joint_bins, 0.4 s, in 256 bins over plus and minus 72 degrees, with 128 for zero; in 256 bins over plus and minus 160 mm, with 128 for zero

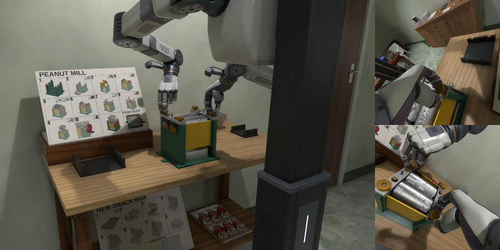R joints 10 29 -58 133 -10 -96 64, 352 -81 978, 0 2 -100, 100 -6 0, 20, tips 14 29 124, 24 65 125, 6 63 125, -10 43 56, -22 42 51. L joints 74 7 -102 66 95 -105 -158, 483 66 979, 0 0 -100, 76 -65 0, 20, tips 14 -30 124, 24 -65 126, 5 -64 125, -10 -43 56, -22 -42 51. Torso joints 875. Base. Camera -586 644 1261, 81 -52 -28, -54 -84 1

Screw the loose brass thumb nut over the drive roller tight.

134 146 126 132 151 155 107 78 126 114 131 129 138 130 128 137 130 128 128 128 128 128 128 123 131 138 120 138 130 154 80 127 142 131 129 116 130 128 119 130 128 129 129 128 128 129 128 128 128 128
